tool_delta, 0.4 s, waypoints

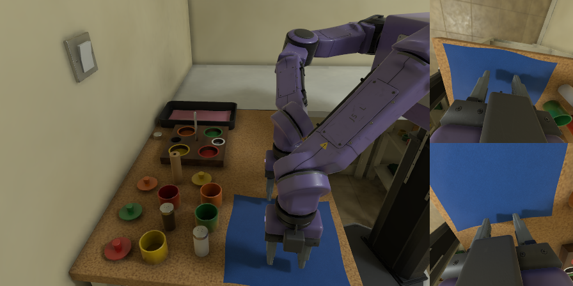R 157 499 514, 0 100 0, -99 0 15, 50. L 130 499 337, 0 100 0, -99 0 15, 50. Base. Camera 532, -1 55 84, 100 3 0

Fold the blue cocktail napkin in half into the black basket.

R502497522500500501500 L502502522 B500500500
